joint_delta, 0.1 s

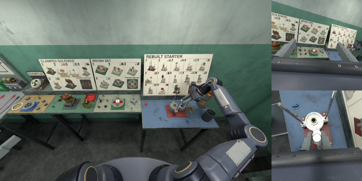R joints 60 72 91 63 116 -94 -78, 544 -382 147, 7 51 -86, 99 -13 0, 22. L joints 19 -56 -47 119 38 77 99, 160 385 455, 95 -30 -7, -28 -94 20, 110. Torso joints 536. Base. Head 0 45. Camera 52 -1 750, 71 0 -71, 0 -100 0

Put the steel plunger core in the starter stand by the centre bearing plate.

R498508494494495504494478 B500500500
